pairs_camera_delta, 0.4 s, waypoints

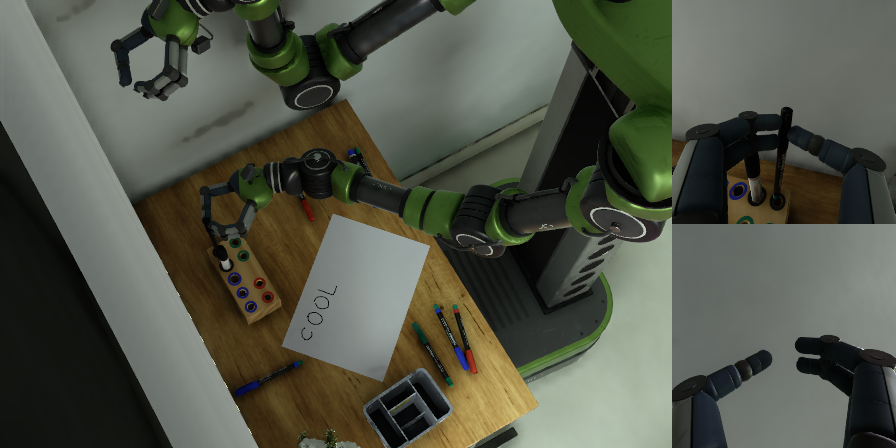R -291 -190 1461, -48 87 -5, 78 40 -49, 22, tips 0 -20 130, 12 19 130, -12 19 130. L -241 5 1914, -72 65 -23, -69 -64 34, 6, tips 0 12 129, 12 -11 130, -12 -11 130. Base. Camera 1962, -1 -36 -93

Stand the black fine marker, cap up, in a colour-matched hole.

R: position x=+0 y=+0 z=+0 rotation rx=+0.9 ry=-0.4 rz=+0.1 grip=+1 thumb thumb_x=+0 thumb_y=+0 thumb_z=+0 index index_x=+0 index_y=+0 index_z=+0 middle middle_x=+0 middle_y=+1 middle_z=+0 | L: position x=+0 y=+3 z=+5 rotation rx=+1.3 ry=-0.4 rz=-0.4 grip=-4 thumb thumb_x=+0 thumb_y=-2 thumb_z=-1 index index_x=+0 index_y=+2 index_z=-1 middle middle_x=+0 middle_y=+2 middle_z=-1 | base forward=-1 left=+0 turn_left=+0.0
